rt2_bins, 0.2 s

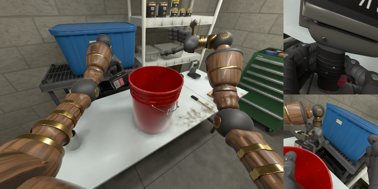R 759 54 1269, 19 97 -13, 89 -11 44, 126, tips 0 -75 145, 23 74 147, 0 74 147, -23 74 147. L 776 387 1033, 18 -9 -98, -88 43 -21, 37, tips 0 27 145, 23 -26 146, 0 -28 146, -23 -28 147. Head 15 38. Camera 137 24 1411, 76 20 -62, 26 -97 0

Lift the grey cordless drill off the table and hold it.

0 128 132 124 132 127 130 0 128 128 128 128 128 128 128 128 128 128 128 128 134 125 163 124 120 154 211 128 128 128 128 128 128 128 128 128 128 128 128 128 128
